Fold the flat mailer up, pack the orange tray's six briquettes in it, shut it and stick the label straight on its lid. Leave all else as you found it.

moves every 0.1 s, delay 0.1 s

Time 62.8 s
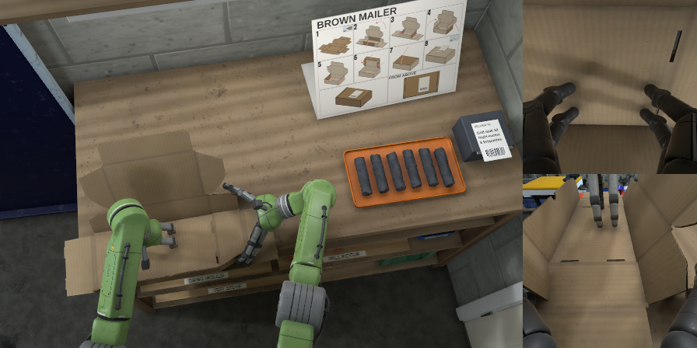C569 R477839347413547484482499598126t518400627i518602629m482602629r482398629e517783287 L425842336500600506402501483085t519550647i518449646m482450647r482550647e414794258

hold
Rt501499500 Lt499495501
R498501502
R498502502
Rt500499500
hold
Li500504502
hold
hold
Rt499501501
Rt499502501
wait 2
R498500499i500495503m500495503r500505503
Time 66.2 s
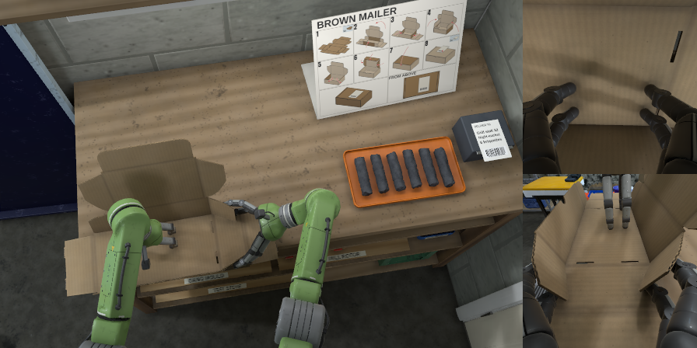C569 R479837341413547484482499598126t518416639i518575643m482553649r482428645e517786279 L425842336500600506402501482085t518551647i518450646m482450647r482550647e414794258

R499501499t500516508i500479507m500484497r500518506
Rt500516507i500480505m500486498r500516503
Rt500512504i500488500m500494498r500508499
Rt500506501i500496499m500501500r500501498
Rt500505499i500498497m500501499r500500497
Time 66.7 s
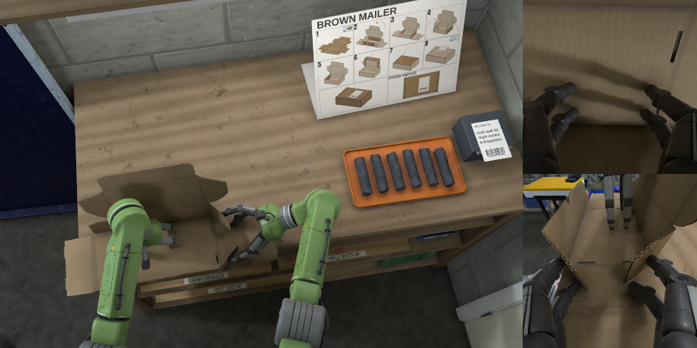C569 R479837340413547484482499598102t518436649i518554650m482532646r482450650e517787278 L425842336500600506402501482085t518551647i518450646m482450647r482550647e414794257

Rt500506499i500496498m500498499r500502498 Lt499494501
Rt500508499i500492499m500495499r500505498
R497500500t500510499i500490499m500492499r500507498
R489500499t500510500i500489500m500492500r500508499
R481500497t500511500i500489499m500492499r500508499
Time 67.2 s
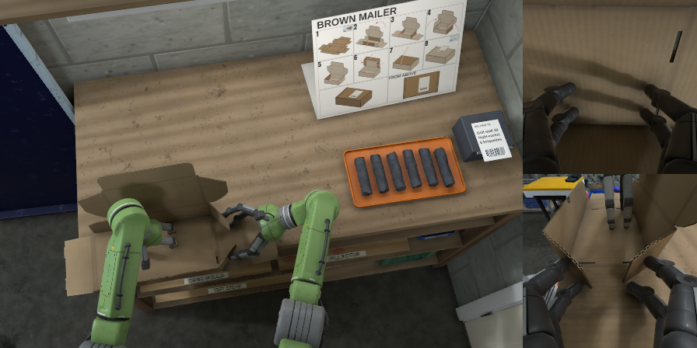C569 R478837340413547484482499598091t518443647i518550647m482529645r482455647e517787278 L425842336500600506402501482085t518551647i518449647m482450647r482550647e414794258

R476500497t500511500i500490499m500492499r500508499
R474501496t500507500i500497500m500517502r500500501
R474501496t500505500i500498500
R474501496t501500500i500503501m500520502r500494501
R474501496t500498500i500505500m500512500r500495500
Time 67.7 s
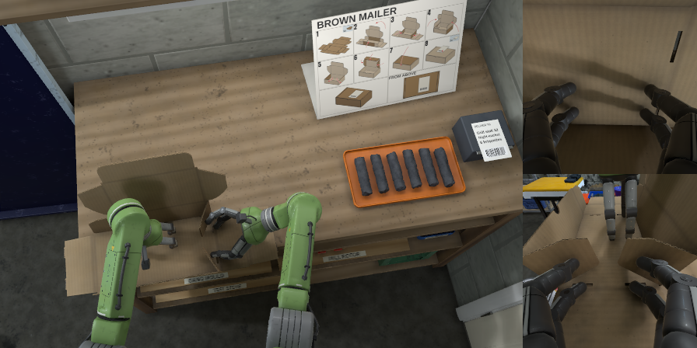C569 R465837338413547484481499598071t518455647i518541647m482540647r482458648e511789274 L425842336500600506402501482085t518551647i518449647m482450647r482550647e414794258

R475500496t500496500i500506500m500508500r500494499
R476501496t500496500i500506500m500506500r500494500
R479501497i500505500m500505500
R487501498t500497500i500504500r500496500
Rm500504500
